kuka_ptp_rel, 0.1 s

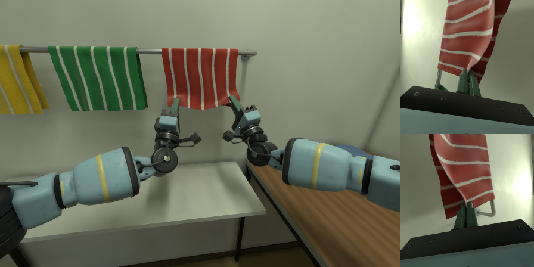R joints 132 24 -106 68 -63 -51 57, 791 -111 321, 70 34 62, -64 -7 76, 2. L joints 123 20 -91 75 -50 -60 23, 768 78 315, 77 -11 63, 64 7 -77, 2. Torso joints 277. Base. Head 0 22. Camera 246 0 415, 93 0 -37, 0 -100 0

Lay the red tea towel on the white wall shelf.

R: PTP_REL {A1 0.72, A2 2.06, A3 0.80, A4 4.80, A5 3.86, A6 0.13, A7 -4.40}
R: GRIP(0.0)
L: PTP_REL {A1 0.43, A2 1.50, A3 0.82, A4 4.08, A5 3.16, A6 -0.41, A7 -3.38}
L: GRIP(0.0)
